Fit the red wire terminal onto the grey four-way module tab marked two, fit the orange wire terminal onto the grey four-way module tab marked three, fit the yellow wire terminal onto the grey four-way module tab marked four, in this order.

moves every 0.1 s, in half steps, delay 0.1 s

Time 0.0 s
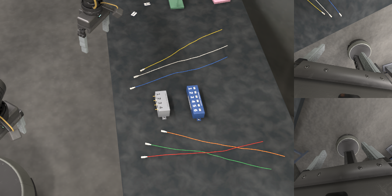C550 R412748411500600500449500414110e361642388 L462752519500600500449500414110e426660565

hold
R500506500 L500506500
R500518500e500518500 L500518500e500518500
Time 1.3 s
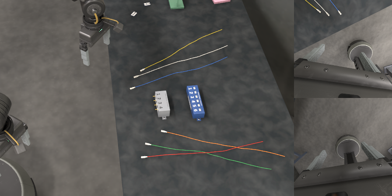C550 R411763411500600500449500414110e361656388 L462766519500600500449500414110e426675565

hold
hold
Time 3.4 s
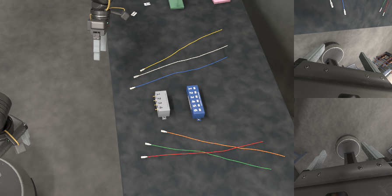C550 R412763411500600500449500414110e361657388 L464777526496586449491449414110e413708593

L503532416466500514500e527594487
L503524401466504514500e537590473
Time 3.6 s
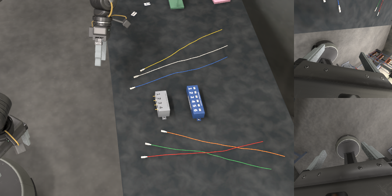C550 R412763411500600500449500414110e361657388 L465781519493579439495439421110e415718593

L503518387468508514500e547586456
L500510375471510515500e554576444
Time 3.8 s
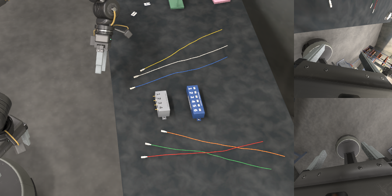C550 R412763411500600500449500414110e361657388 L465783513490573433497432427110e418727591

L497504367475514517500e561560430
L493500365480516516500e564548420
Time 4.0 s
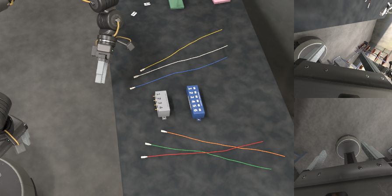C550 R412763411500600500449500414110e361657388 L465785498483563424499423436110e423735585

L487494364487518516500e571534409
L482492367495518518500e570520400
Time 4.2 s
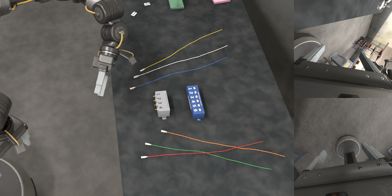C550 R412763411500600500449500414110e361657388 L465785485475556421500418442110e430740577

L478488368502518518500e571500391
L475488374510518515500e565486386
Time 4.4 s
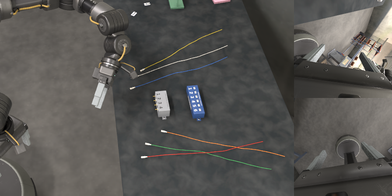C550 R412763411500600500449500414110e361657388 L464785475470553421501417444110e437742568

L476488383517516510500e560470385
L481492397523514506500e554454384
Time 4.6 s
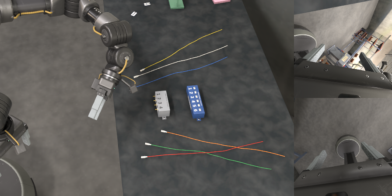C550 R412763411500600500449500414110e361657388 L461784459459552425502419442110e444741557

L490500410529512500500e544442383
L501508427536508493500e537432383
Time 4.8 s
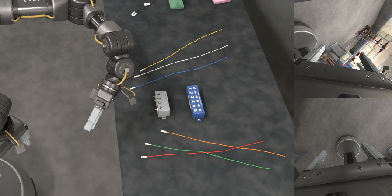C550 R412763411500600500449500414110e361657388 L459783449454556431502423436110e450737545

L516518446543502485500e525428387
L534524465546496479500e516424395
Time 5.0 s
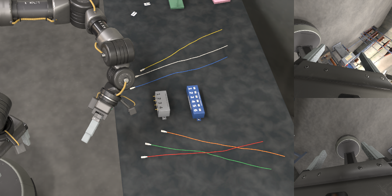C550 R412763411500600500449500414110e361657388 L459783441453564440498431428110e454731534

L550524485547492473500e507426403
L563518501545490470500e498426412
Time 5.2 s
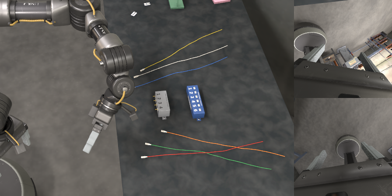C550 R412763411500600500449500414110e361656388 L462786437457576450495443418110e455724523

L571508512545488467500e494432420
L577498521541488465500e488438426
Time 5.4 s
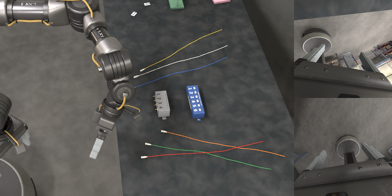C550 R412763411500600500449500414110e362656388 L466787436464584459493454412110e456716514

L576484523537488465500e485442435
L573476526531488467500e484446441
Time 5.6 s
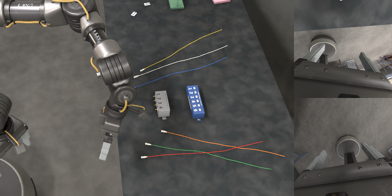C550 R412763411500600500449500414110e361657388 L475788438478594473492471405110e455710507

L566470526528488469500e483454454
L558466526523490473500e484458462
